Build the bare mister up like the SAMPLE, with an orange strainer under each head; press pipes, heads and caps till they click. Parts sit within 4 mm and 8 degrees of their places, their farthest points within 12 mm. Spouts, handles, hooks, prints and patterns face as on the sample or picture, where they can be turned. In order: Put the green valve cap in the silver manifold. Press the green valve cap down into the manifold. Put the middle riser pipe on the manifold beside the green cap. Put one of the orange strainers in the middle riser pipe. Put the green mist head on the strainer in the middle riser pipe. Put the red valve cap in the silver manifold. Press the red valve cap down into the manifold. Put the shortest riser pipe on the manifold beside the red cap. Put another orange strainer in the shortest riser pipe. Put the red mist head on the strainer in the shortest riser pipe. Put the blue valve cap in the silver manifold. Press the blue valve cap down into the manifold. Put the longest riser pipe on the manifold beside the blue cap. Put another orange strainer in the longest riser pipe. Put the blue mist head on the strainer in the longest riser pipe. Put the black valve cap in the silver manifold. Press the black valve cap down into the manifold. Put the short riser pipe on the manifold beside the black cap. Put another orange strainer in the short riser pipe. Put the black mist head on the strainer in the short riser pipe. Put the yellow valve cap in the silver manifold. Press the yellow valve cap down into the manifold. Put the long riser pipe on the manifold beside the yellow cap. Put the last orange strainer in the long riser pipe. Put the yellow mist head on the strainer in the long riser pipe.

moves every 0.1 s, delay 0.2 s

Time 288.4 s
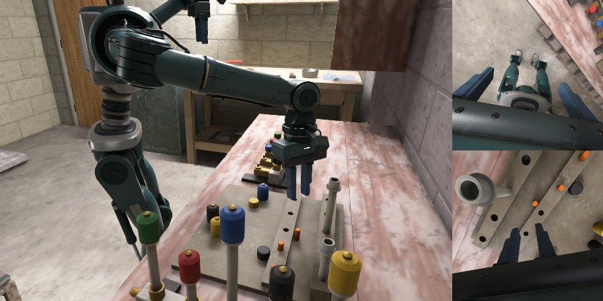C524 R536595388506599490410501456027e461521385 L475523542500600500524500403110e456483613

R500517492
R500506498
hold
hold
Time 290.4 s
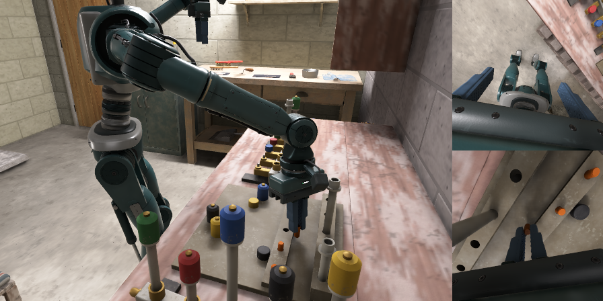C524 R535606382506599489411500454011e463522386 L475523541500600500524500403110e456483613

R500464542500504500500
R500468547500504500500
R500472550500505501500
R501475551500505501500
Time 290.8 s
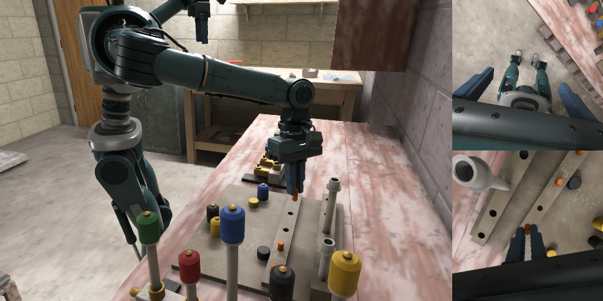C524 R535591396506599488409500459011e460520384 L475523542500600500524500403110e456483613

R501475552501504501500
R502475551501504500500e521491512
R503474551500505500500e524487514
R504475551500505500500e527488517
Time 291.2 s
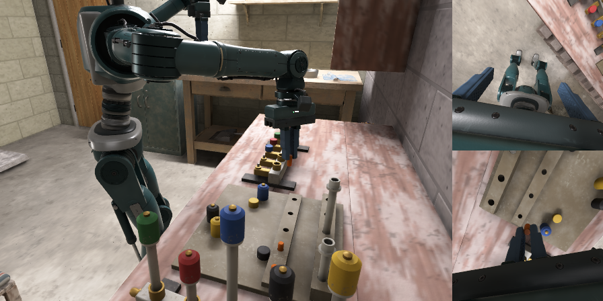C524 R535580417504599488407500465011e466519387 L475523542500600500524500403110e456483613

R506475551500505500500
R507475550500505501500
R509475550501504501500
R510475550501504500500
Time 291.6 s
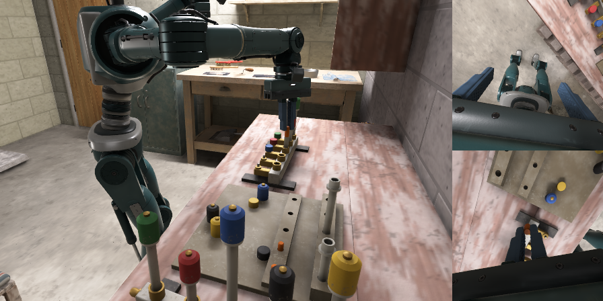C524 R537569438504599487404500471011e477514394 L475523542500600500524500403110e456483613

R511475549500504500500
R512475549500504500500
R512476549500504500500e525484539
R512479548500504500500e522483541
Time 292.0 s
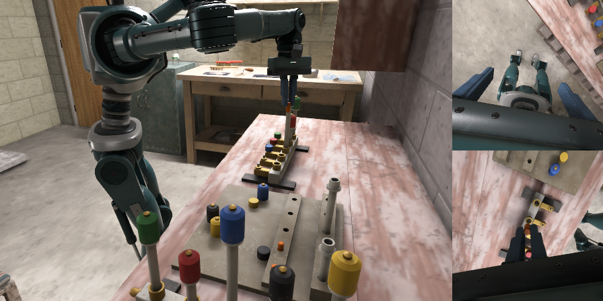C524 R541558459502599487403499477011e490508407 L475523542500600500524500403110e456483613

R510488538500503499500
R507496528
R504500514500501500500
hold
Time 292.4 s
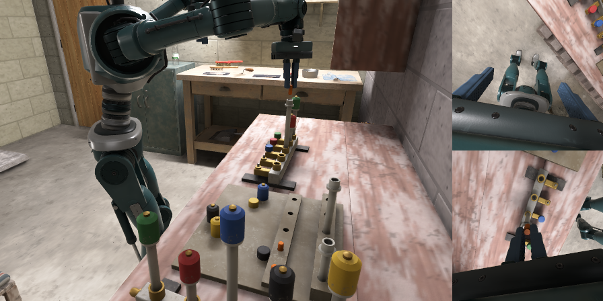C524 R546551477502599486402500482011e500503423 L475524542500600500524500403110e456483613

hold
hold
hold
R500509500501500500500
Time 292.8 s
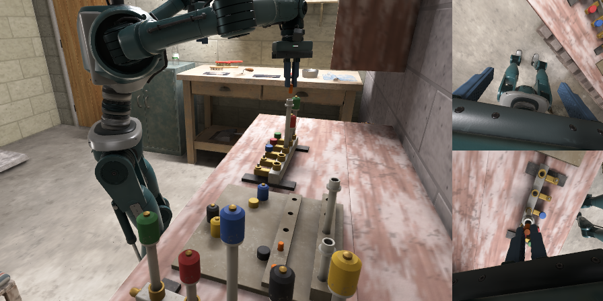C524 R546551479502599486402499483011e501502426 L475523542500600500524500403110e456483613

R499516500
R499517500501500499500
R500513500
R500511500
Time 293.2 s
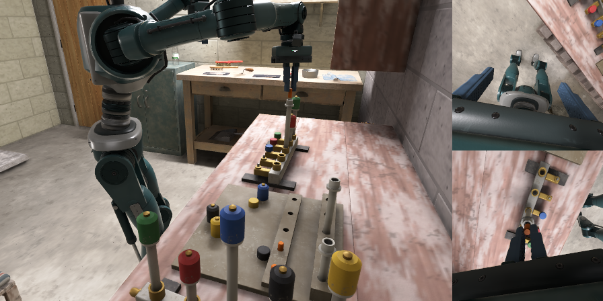C524 R546555479502599487402499483011e501504426 L475523542500600500524500403110e456483613

R500510500
R500507500
hold
hold
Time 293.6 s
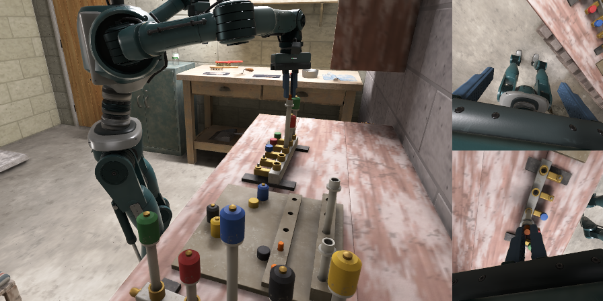C524 R546560479503599487402500483011e501506425 L475523542500600500524500403110e456483613

hold
R500501500500500501513
hold
hold
hold
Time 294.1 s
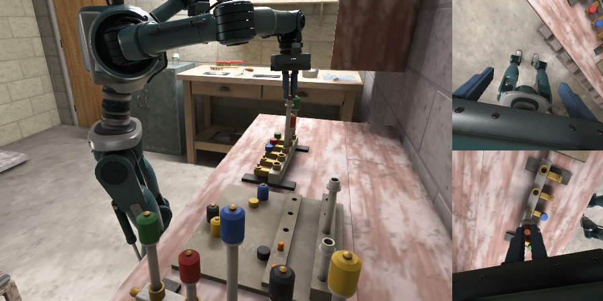C524 R546560479502599487401500483016e502506425 L475523542500600500524500403110e456483613

R500494500
R500486498
R498485492
R496494482501501500500
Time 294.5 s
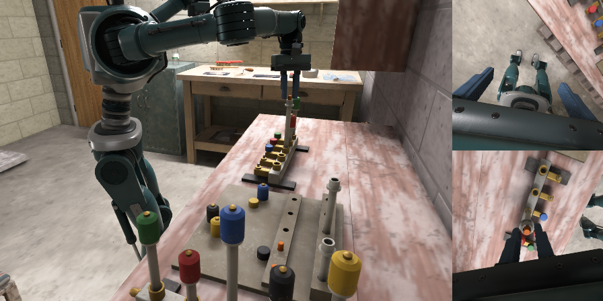C524 R546559479502599487402500483024e502506425 L475523542500600500524500403110e456483613

R494508471502501500500
R492520462502502500500
R490527458502502501521
R489530458502502501500
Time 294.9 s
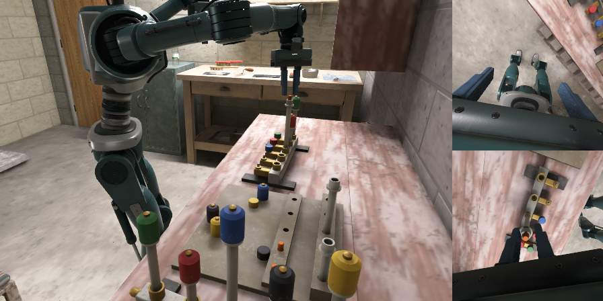C524 R545557472502599489401500484024e498506419 L475523542500600500524500403110e456483613

R488530459503502501500
R487530460503502500500
R484531461503502500500
R481531462502502500500
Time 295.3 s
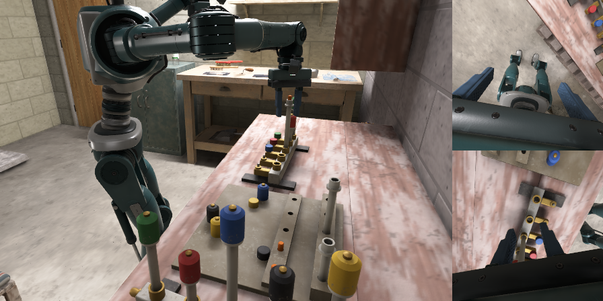C524 R540569455501600492401500486045e489512404 L475523542500600500524500403110e456483613

R479530463502502501500
R478530464503502501500
R477531466503502501500
R477531466502502500500
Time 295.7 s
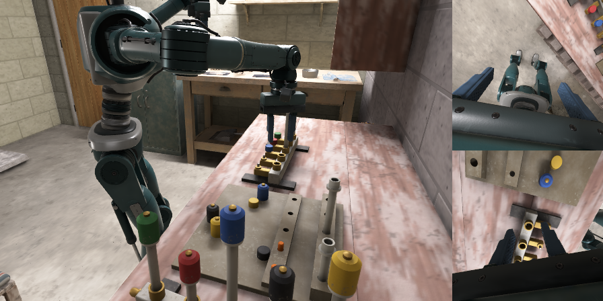C524 R533582439500600496401500489045e476518393 L475523542500600500524500403110e456483613

R480529472502502500500
R485526480
R492518488
R497508495
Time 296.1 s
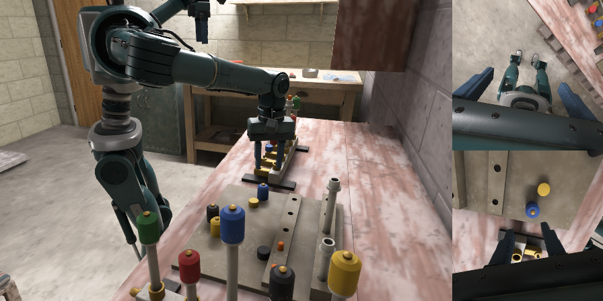C524 R524595425500600500400500492045e463521385 L475523542500600500524500403110e456483613

R499502499500501500500
hold
hold
R500512501
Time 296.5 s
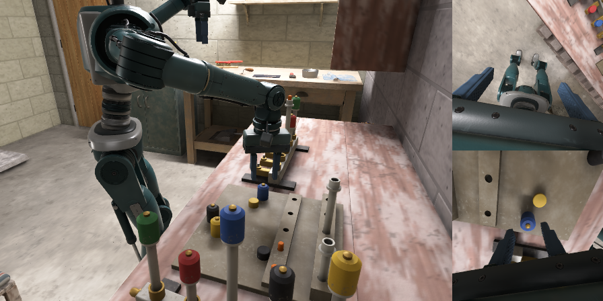C524 R522600422500600500400500493045e461521385 L475523542500600500524500403110e456483613

R500524501
R500528500
R500523500
R499513500
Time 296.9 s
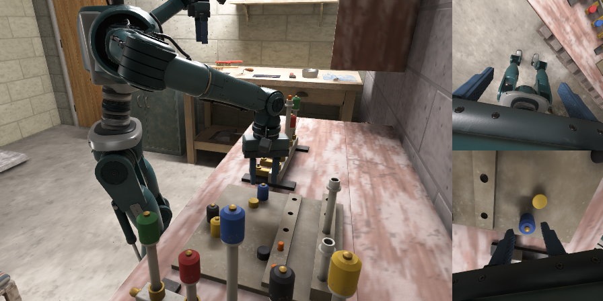C524 R521605423500600500400500493045e463522385 L475523542500600500524500403110e456483613

hold
hold
R500500500500500500460
R500500500500500500460
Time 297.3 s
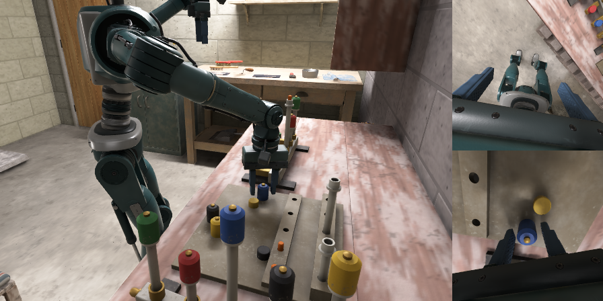C524 R521611423500600500400500493045e465523386 L475523542500600500524500403110e456483613

R500500500500500500460
R500500500500500500465
hold
hold
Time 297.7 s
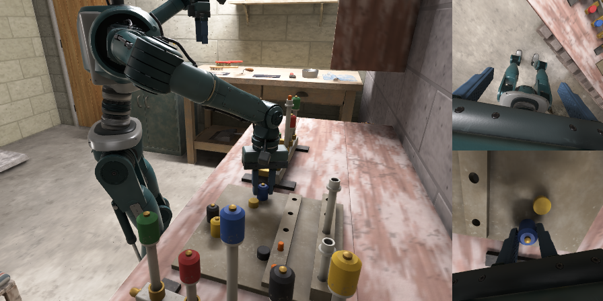C524 R521611423500600500400500493030e465523386 L475523542500600500524500403110e456483613

R500498501
R501486502
R503472505
R507461513500499500500
R511457523e511492504
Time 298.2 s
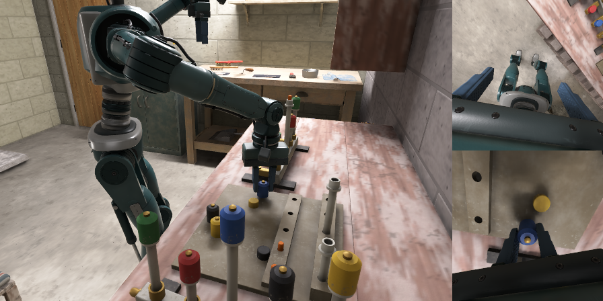C524 R522607423500600500400500493029e464523386 L475523542500600500524500403110e456483613

R515457530500498501500e519491508
R515460534500498501500e524491511
R516463535500498500500e526491515 Le499500500
R517463537500498500500
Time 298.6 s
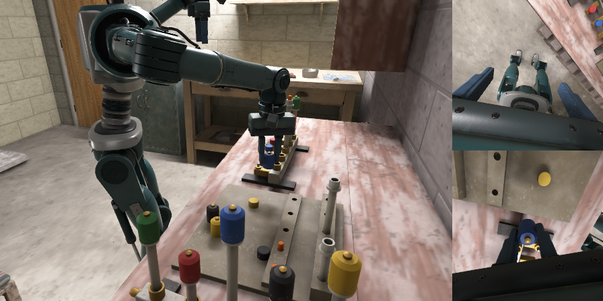C524 R526590433499600500400499491029e467520387 L475523542500600500524500403110e456482613

R517464538500498500500
R517464538500498500500
R516464537500498500500
R516464537500498500500
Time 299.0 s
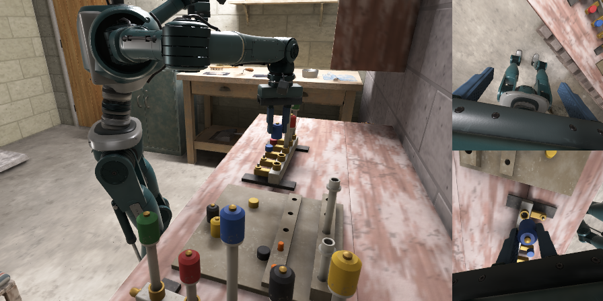C524 R533574448499600500401499488029e478516394 L475523542500600500524500403110e455482613

R517464538500498500500
R517466537500498500500e523481531
R517466537501498499500
R516469536500498499500
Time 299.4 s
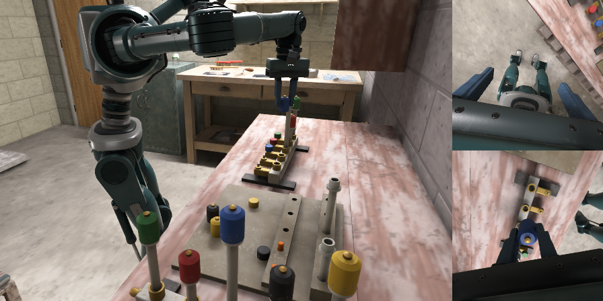C524 R540559464499600500401499485029e490510406 L475523542500600500524500403110e455482613

R513479530
R509491521500499500500
R505498510
hold
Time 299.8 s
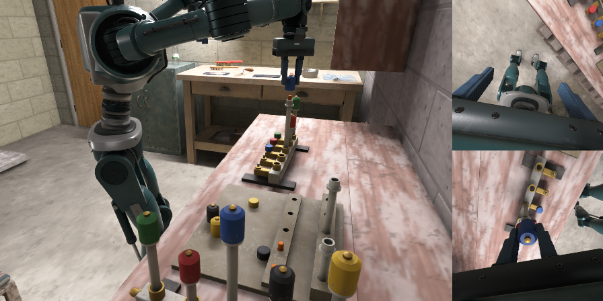C524 R546548477499600500401499483029e498503419 L475523542500600500524500403110e455482613

hold
R500500500
R500502500
R500511500
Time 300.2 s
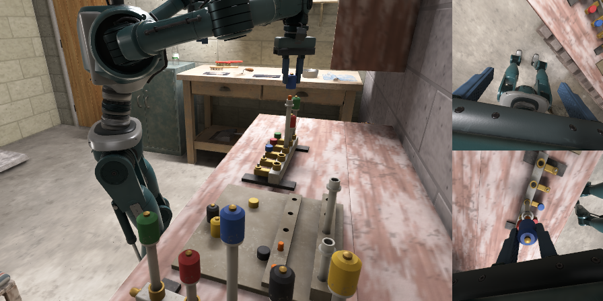C524 R546548479500600500402500483029e499503421 L475523542500600500524500403110e455482613

R500521499
R500523499
R499520500
R499516500
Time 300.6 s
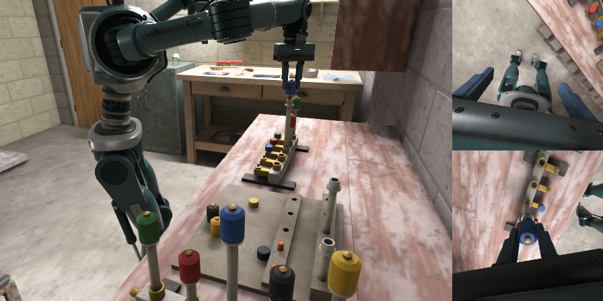C524 R546554479500600500402500483029e499505421 L475523542500600500524500403110e455482613

R500514500
R499514500
R499517499
R499519498
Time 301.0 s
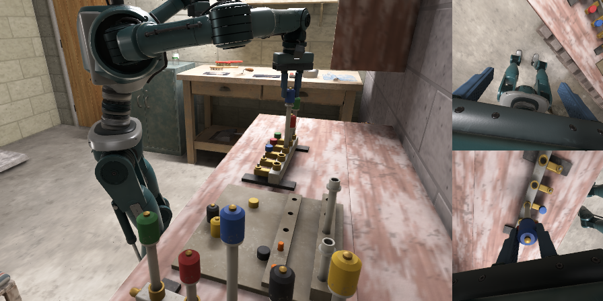C524 R546559479500600500401500483029e500508420 L475523542501600500524500403110e455482613

R498523498
R498524498
hold
hold
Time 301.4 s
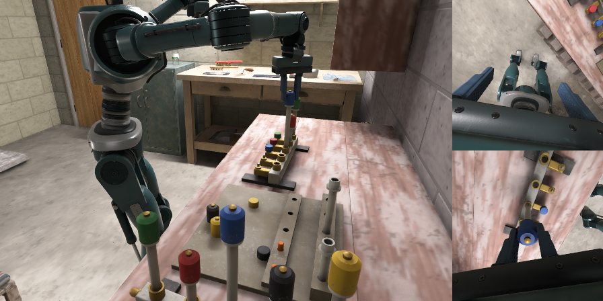C524 R546561479502600501401502483030e499509420 L474523542501600500524500403110e455482613

R499510498
R500503499500500502513
R500501499
R499500500
hold
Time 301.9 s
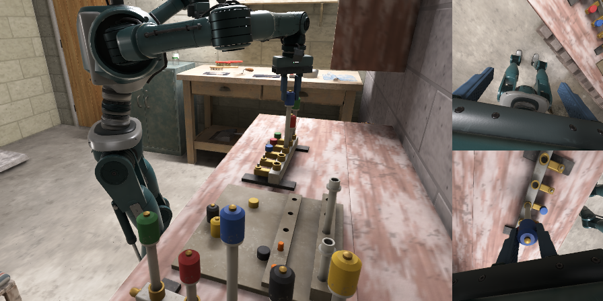C524 R547561479500600501401501483030e499509420 L475524542500600500524500403110e455483613

R500496500
R501486500
R501475499e499486502
R498474495500498500500
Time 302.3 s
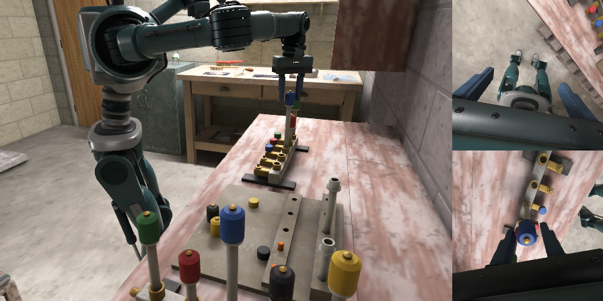C524 R546561479500600501401500483042e499509420 L475523542500600500524500403110e455482613

R496481487499497500500
R492496472499494500500
R489509460500491499500
R486519451500489499500
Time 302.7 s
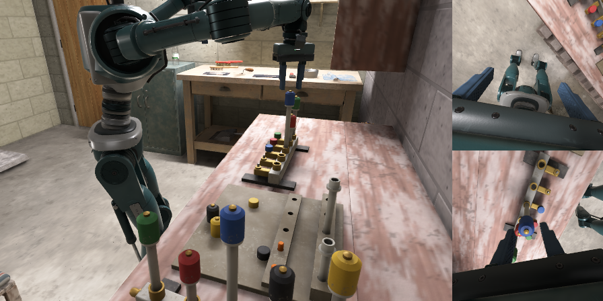C524 R546551476500600500402500481042e498504419 L475523542500600500524500403110e455482613

R486523450499488499500
R486525450498487500500
R486525450499487500500
R486525451499487499500
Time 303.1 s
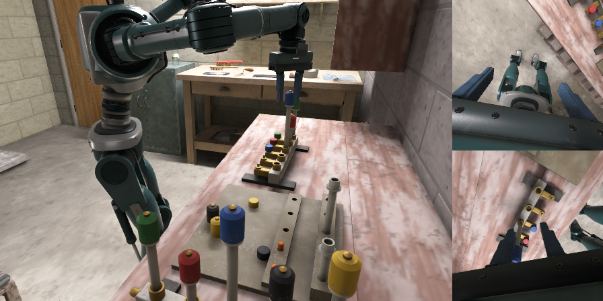C524 R540558458501600500406501467042e488509404 L475523541500600500524500403110e455482613

R485526449499486499500
R486525451499485499500
R486525450499485499500
R486525450498485499500
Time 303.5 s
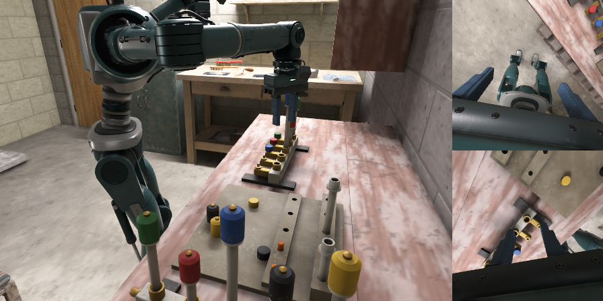C524 R535568437503600499414502449042e474515391 L475523542500600500524500403110e455482613

R486525450498486499500
R486525450499486499500
R487525450499486499500
R486525450499486499500
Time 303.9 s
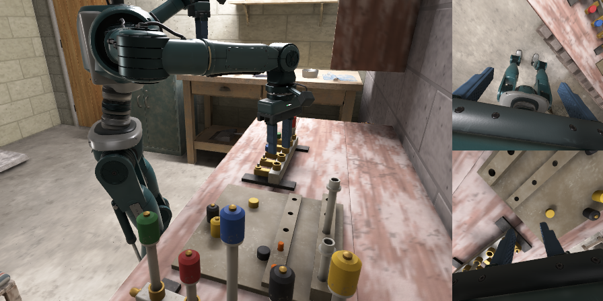C524 R529579416504600498427502432042e459519384 L475523542500600500524500403110e455482613

R486525450498486499500e476504495
R486525450498486499500e479504497
R486525451499487499500e483504498
R486526451499488499500e487503498
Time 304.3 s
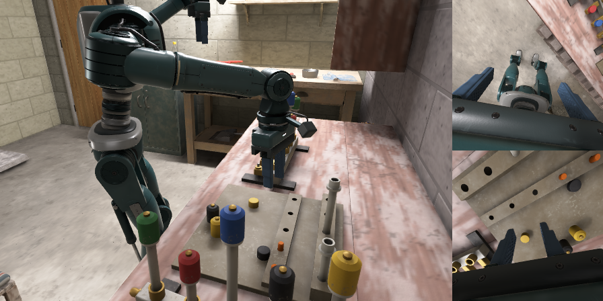C524 R523590395506600498442502419042e447520380 L475523542500600500524500403110e455482613

R487527454499489499500
R489526463498490500500
R493521474499493500500
R497513487499496500500
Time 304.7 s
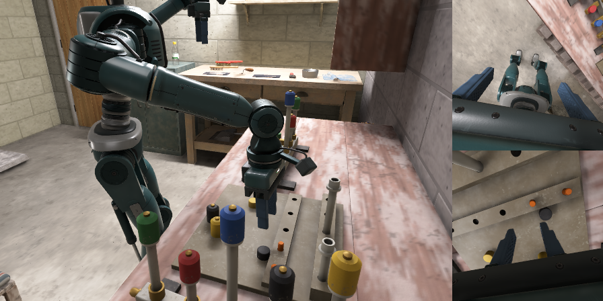C524 R517601375508600498457502410042e442522379 L475524542500600500524500403110e455482613

hold
hold
hold
hold
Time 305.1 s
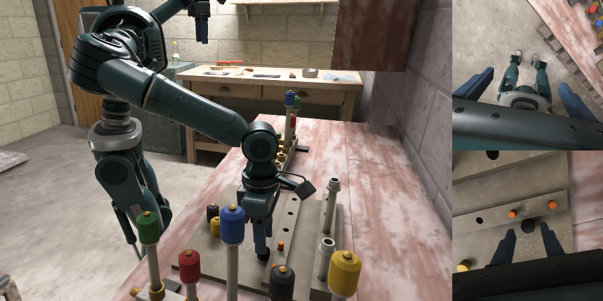C524 R515607368508600498464501407042e443521380 L475523542500600500524500403110e455482613

R500508500
R500516499
R500518499
R500515500
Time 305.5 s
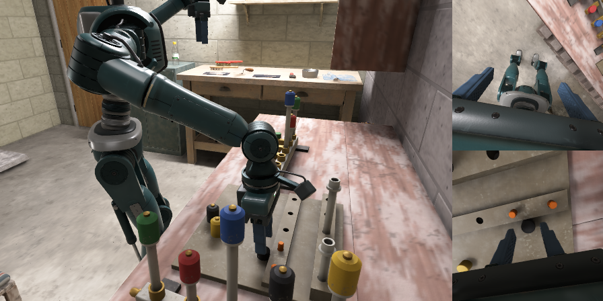C524 R515608369508600497464500407042e443521380 L475523542500600500524500403110e455482613

R499508500
hold
R500500500
R500500500500500499460
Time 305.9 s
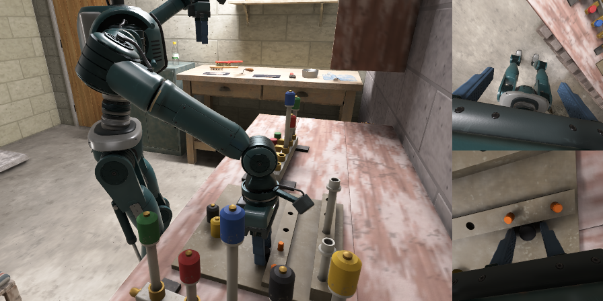C524 R515614368508600497464500407042e447522380 L475523542500600500524500403110e455482613

R500500500500500499460
R500500500500500500460
R500500500500500500467
R500500500
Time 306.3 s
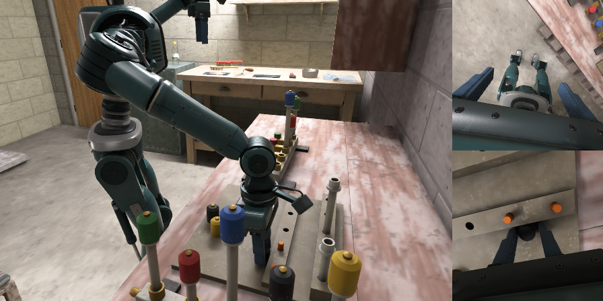C524 R515614368509600497463501407033e446522380 L475523542500600500524500403110e455482613

hold
R500498501
R501490507501502500500
R502482514501503500500
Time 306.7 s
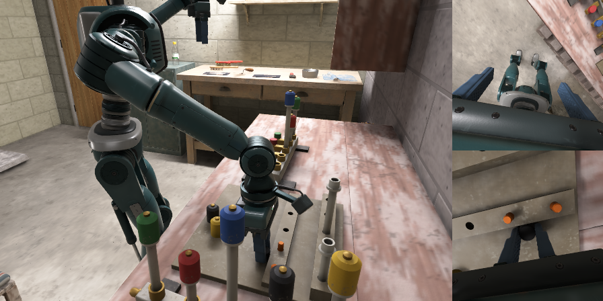C524 R515614368509600497463501407026e446522380 L475523542500600500524500403110e455482613

R505479530500505500500
R506481544500508500500
R507486553500509500500
R507490555501510501500
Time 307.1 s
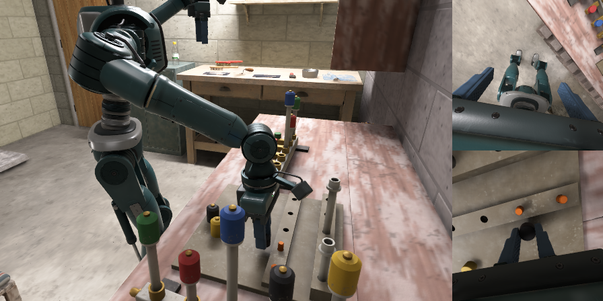C524 R516608374509600497460501409026e443521380 L475523542500600500524500403110e455482613

R507491557501510501500
R506492556501511500500
R507492557500511500500
R507493555500511500500
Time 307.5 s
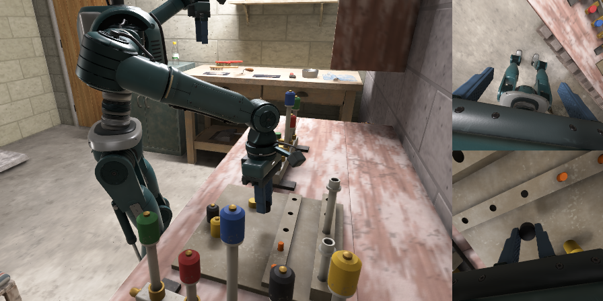C524 R519603397507600496447501415026e447521380 L475523542500600500524500403110e455482613

R507492555501512500500
R506492555501512500500e535497514 Le500500501
R506492555500511501500
R507491554500511500500
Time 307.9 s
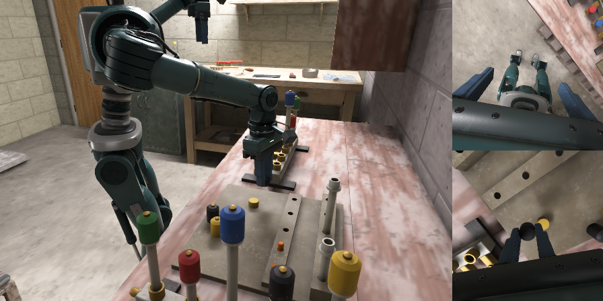C524 R522599420507600495434501425026e458521384 L475523542500600500524500403110e455482613

R506493556500511501500
R507493556500511500500
R507494555500510500500e540496531
R506496553501509500500e536495535
